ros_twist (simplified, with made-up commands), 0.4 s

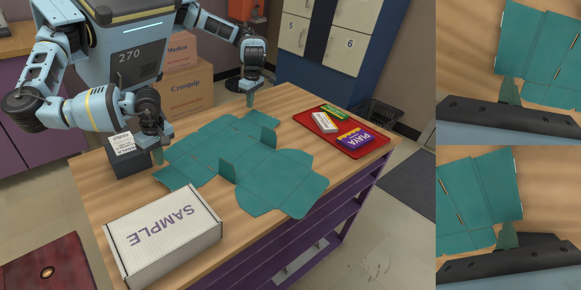R 512 -246 55, 1 0 -100, 0 -100 0, 0. L 510 233 55, 1 0 -100, 0 -100 0, 0. Base. Camera 1073 -582 624, -53 57 -63, 74 67 0

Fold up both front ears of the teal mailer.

right_twist: {linear: {x: -0.078, y: 0.067, z: -0.066}, angular: {x: 0.00, y: 0.00, z: 0.00}}
right_gripper: {position: 0.000}
left_twist: {linear: {x: -0.076, y: -0.069, z: -0.066}, angular: {x: -0.01, y: 0.00, z: 0.00}}
left_gripper: {position: 0.000}
cmd_vel: {linear: {x: 0.000, y: 0.000}, angular: {z: 0.000}}
